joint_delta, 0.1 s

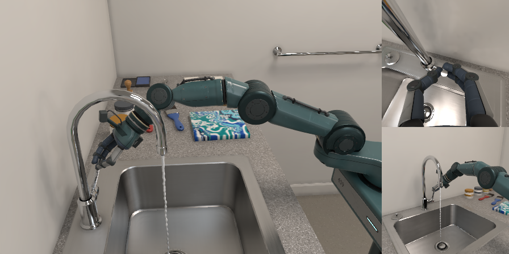R joints 25 -19 60 36 30 41 49, 800 -51 1048, 72 25 -65, 33 -94 0, 2, tips 0 -11 121, 10 3 121, -10 8 123. Torso joints 679. Camera 613 626 1522, -6 -87 -49, -100 7 -1

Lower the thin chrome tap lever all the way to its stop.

R532461487534518470484498t500515493i500492497m500485494
